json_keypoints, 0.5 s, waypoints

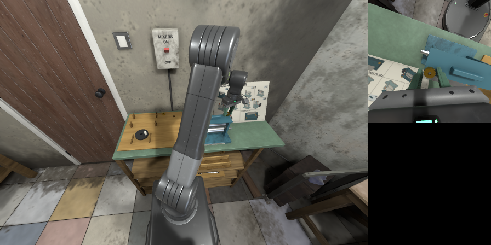R 471 -333 189, 0 -1 -100, -39 92 -1, 36. Base. Head -5 44. Camera -87 -9 684, 71 -7 -70, -9 -100 0
{"arm": {"points": [470.7, -331.8, 308.9, 481.7, -358.3, 189.1, 460.0, -306.8, 188.7]}, "base": [0.0, 0.0, 0.000], "head": [-0.092, 0.775]}

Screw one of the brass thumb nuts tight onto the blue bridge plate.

{"arm": {"points": [470.8, -332.6, 308.6, 498.7, -336.1, 188.6, 443.3, -329.2, 188.6]}}
